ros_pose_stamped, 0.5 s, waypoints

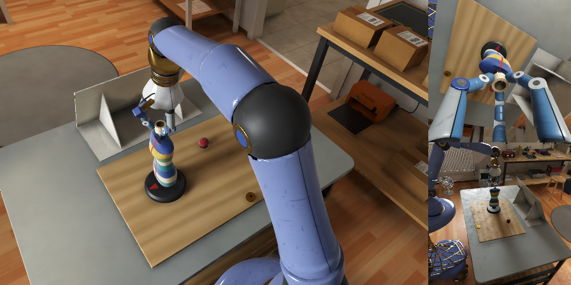R 542 -118 277, 11 5 -99, 93 -37 8, 24, tips 0 -20 146, 18 10 146, -18 10 146. Base. Camera 115 278 861, 37 -56 -74, -79 -61 6
pose: {position: {x: 0.5417, y: -0.1182, z: 0.2770}, orientation: {x: 0.824, y: 0.563, z: 0.060, w: 0.008}}
gripper: {position: 0.0240}
thumb: {thumb_x: 0.0000, thumb_y: -0.0195, thumb_z: 0.1462}
index: {index_x: 0.0176, index_y: 0.0098, index_z: 0.1459}
middle: {middle_x: -0.0177, middle_y: 0.0100, middle_z: 0.1461}
base: {forward: 0.0000, left: 0.0000, turn_left: 0.000}

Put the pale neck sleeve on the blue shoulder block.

pose: {position: {x: 0.5417, y: -0.1165, z: 0.2515}, orientation: {x: 0.824, y: 0.563, z: 0.060, w: 0.008}}
gripper: {position: 0.0090}
thumb: {thumb_x: 0.0000, thumb_y: -0.0118, thumb_z: 0.1433}
index: {index_x: 0.0075, index_y: 0.0046, index_z: 0.1414}
middle: {middle_x: -0.0073, middle_y: 0.0046, middle_z: 0.1412}
base: {forward: 0.0001, left: 0.0002, turn_left: 0.000}
